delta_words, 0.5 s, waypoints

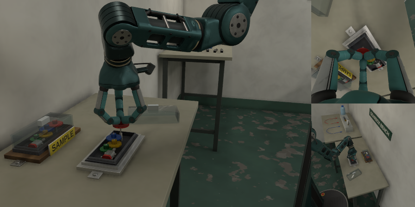R -82 257 617, 1 100 1, 17 1 -98, 5, tips 0 -11 136, 9 5 136, -9 5 136. Base. Camera 315, 0 32 95, 100 -1 0

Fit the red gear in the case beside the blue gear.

R down 4 away 1 cw 1 close 5t500504497i494497495m506497495 B500500500
